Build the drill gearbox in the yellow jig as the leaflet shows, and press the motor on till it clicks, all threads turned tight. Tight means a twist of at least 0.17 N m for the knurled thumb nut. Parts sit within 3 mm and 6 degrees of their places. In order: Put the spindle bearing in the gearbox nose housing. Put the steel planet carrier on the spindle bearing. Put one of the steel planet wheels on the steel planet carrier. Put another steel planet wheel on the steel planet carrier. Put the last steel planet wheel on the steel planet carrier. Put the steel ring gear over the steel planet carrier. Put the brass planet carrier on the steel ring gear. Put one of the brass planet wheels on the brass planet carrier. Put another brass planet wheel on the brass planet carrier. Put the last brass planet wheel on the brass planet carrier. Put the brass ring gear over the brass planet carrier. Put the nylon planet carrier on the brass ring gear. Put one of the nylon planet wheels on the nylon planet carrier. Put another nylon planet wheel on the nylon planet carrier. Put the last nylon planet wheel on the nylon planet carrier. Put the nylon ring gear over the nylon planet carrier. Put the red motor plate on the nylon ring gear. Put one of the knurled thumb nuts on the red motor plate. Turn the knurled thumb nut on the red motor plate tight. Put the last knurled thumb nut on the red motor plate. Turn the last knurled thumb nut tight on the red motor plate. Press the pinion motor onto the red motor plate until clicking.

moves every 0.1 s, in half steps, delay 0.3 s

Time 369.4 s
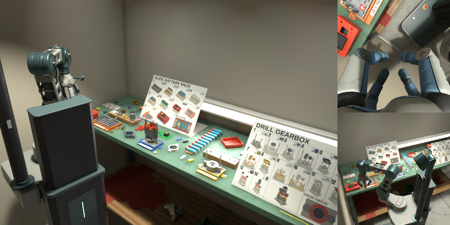C525 R359652610500600500426500433038t500472657i529500658m500529658r471500658e362581538

B500500430
B500500426
B500500423
B500500420
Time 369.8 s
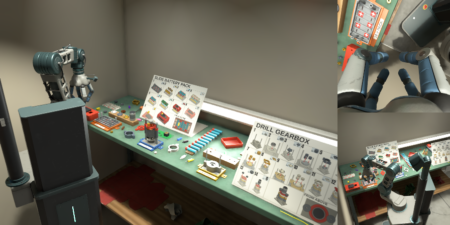C525 R376652611500600500416500446038t500472657i529500658m500529658r471500658e369581540

B500500418
B500500417
B500500416
B500500416
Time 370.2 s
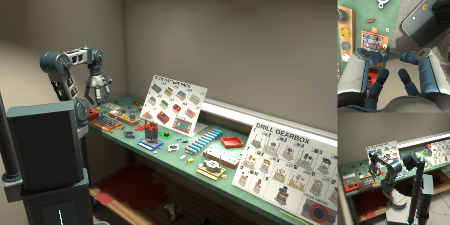C525 R403653606500600500405500469038t500472657i529500658m500529658r471500658e376581540

B500500416
B500500417
B500500418
B500500420
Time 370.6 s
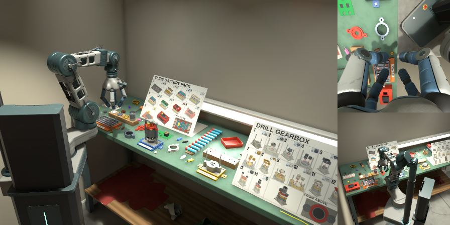C525 R427653595500600500400500494038t500472657i529500658m500529658r471500658e385581538

B500500422
B500500425
B500500428
B500500433
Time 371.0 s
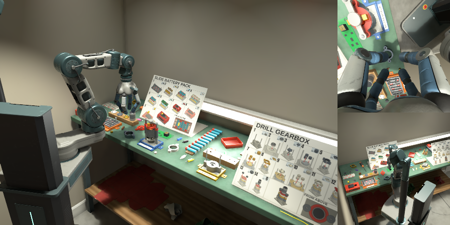C525 R448653579500600500402500519038t500472657i529500658m500529658r471500658e392581534

B500500437
B500500442
B500500446
B500500452
